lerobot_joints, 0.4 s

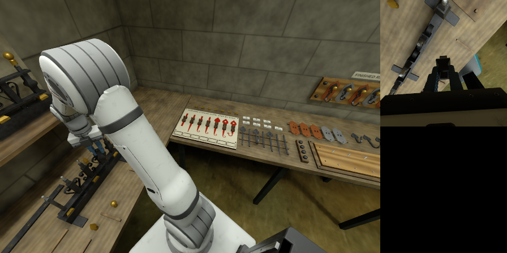R joints -8 24 105 -1 56 32, 544 65 234, -8 -2 -100, -40 -91 5, 19. Torso joints 539. Base. Camera -21 89 774, 48 -53 -70, -74 -67 0
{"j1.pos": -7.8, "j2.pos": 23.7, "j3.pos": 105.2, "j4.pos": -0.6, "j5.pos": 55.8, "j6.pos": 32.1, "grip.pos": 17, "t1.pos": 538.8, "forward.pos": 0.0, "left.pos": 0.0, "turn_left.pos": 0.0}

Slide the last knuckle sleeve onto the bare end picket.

{"j1.pos": -20.0, "j2.pos": 19.9, "j3.pos": 101.3, "j4.pos": 0.4, "j5.pos": 63.8, "j6.pos": 20.0, "grip.pos": 0, "t1.pos": 538.9, "forward.pos": -0.2, "left.pos": 0.0, "turn_left.pos": 0.0}
